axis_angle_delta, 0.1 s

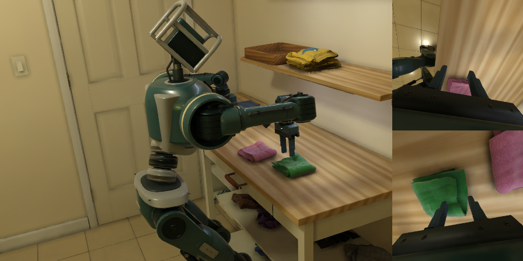R 462 -6 842, 0 -8 -100, -2 100 -8, 48. L 337 314 911, 9 0 -100, 100 -1 9, 50. Base. Camera -376 -1358 1524, 30 89 -33, 93 -35 -9

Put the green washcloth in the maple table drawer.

right position: 0.0 -0.9 0.5; rotation: 0.98 0.21 -0.03 1.5; gripper: 4.7
left position: 0.0 0.0 0.1
base: 0.0 0.0 0.0
